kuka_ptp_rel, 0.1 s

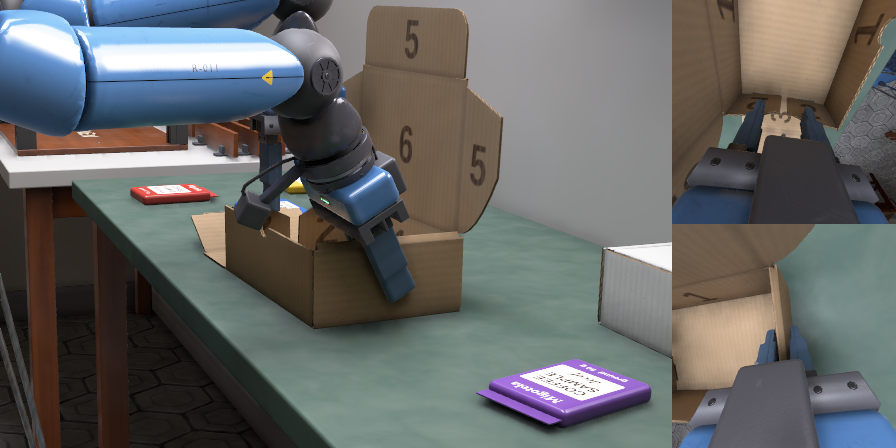R joints -18 -12 101 -1 -60 14, 450 -103 38, 47 13 -87, 9 -99 -10, 18. L joints -16 3 98 0 -101 -74, 439 109 79, 1 0 -100, -100 0 -1, 50. Torso joints 753. Base. Camera 10 -995 300, 39 90 -21, 92 -39 2

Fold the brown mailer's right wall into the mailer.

R: PTP_REL {A1 0.13, A2 -0.28, A3 0.30, A4 0.11, A5 0.09, A6 -0.14}
R: GRIP(13.8)
L: PTP_REL {A1 -0.25, A2 -0.17, A3 0.34, A4 -0.10, A5 -0.10, A6 0.22}
L: GRIP(51.7)
